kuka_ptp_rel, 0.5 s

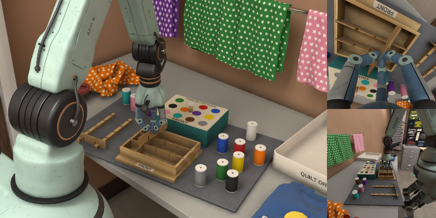R joints -13 24 127 -8 23 -73, 361 78 880, 1 -3 -100, -6 100 -3, 0, tips 0 -10 146, 6 4 146, -6 4 146. Torso joints 286. Base. Camera -447 -712 1603, 64 59 -50, 68 -74 0

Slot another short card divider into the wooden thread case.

PTP_REL {A1 2.64, A2 1.34, A3 -0.31, A4 -0.27, A5 -1.24, A6 -7.95}
